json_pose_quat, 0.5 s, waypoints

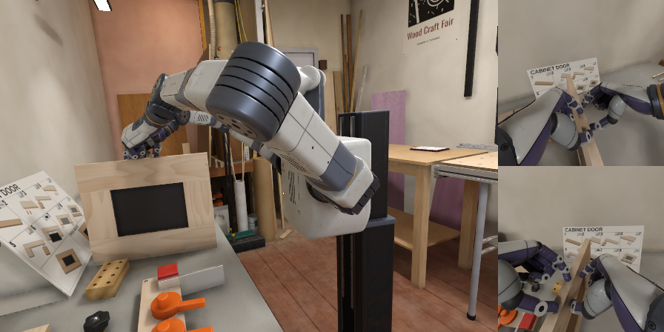R 562 -56 284, 0 64 -77, 100 0 0, 30, tips 15 16 124, 15 78 125, 6 44 74, -9 40 66, -21 39 59. L 536 -28 313, 0 -62 -79, -100 0 0, 22, tips 17 -21 124, 16 -72 125, 6 -44 72, -10 -41 64, -21 -40 58. Base. Camera 359 720 386, -15 -97 -18, -98 16 -8
{"right": {"position": [0.562, -0.056, 0.284], "rotation": [0.243, -0.665, -0.664, -0.242], "gripper": 0.030, "thumb": [0.015, 0.016, 0.124], "index": [0.015, 0.078, 0.125], "middle": [0.006, 0.044, 0.074], "ring": [-0.009, 0.040, 0.066], "little": [-0.021, 0.039, 0.059]}, "left": {"position": [0.536, -0.028, 0.313], "rotation": [0.232, 0.667, -0.669, 0.231], "gripper": 0.022, "thumb": [0.017, -0.021, 0.124], "index": [0.016, -0.072, 0.125], "middle": [0.006, -0.044, 0.072], "ring": [-0.010, -0.041, 0.064], "little": [-0.021, -0.040, 0.058]}, "base": [0.000, 0.000, 0.000]}

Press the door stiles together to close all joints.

{"right": {"position": [0.562, -0.065, 0.284], "rotation": [0.239, -0.665, -0.665, -0.242], "thumb": [0.015, 0.015, 0.124], "index": [0.016, 0.078, 0.125]}, "left": {"position": [0.537, -0.038, 0.310], "rotation": [0.230, 0.667, -0.670, 0.232], "gripper": 0.025, "thumb": [0.015, -0.019, 0.124], "index": [0.015, -0.075, 0.125], "middle": [0.006, -0.043, 0.073], "ring": [-0.010, -0.041, 0.065], "little": [-0.021, -0.039, 0.059]}}
